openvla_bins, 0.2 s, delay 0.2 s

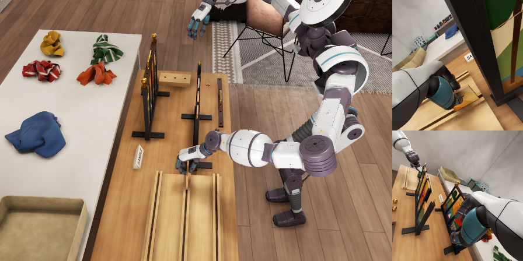R 9 -525 2084, -15 81 57, -64 36 -68, 41, tips 21 27 153, 30 88 155, 6 88 154. L -40 183 1784, -8 73 67, 100 8 3, 3, tips 21 -46 153, 29 -69 155, 6 -69 154. Base. Camera 1453, 4 -74 -67

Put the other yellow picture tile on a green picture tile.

128 128 128 128 128 128 88 128 128 128 128 128 128 128 128 128 153 105 115 128 128 128 0 128 128 128 128 128 128 128 128 128 128 128 128
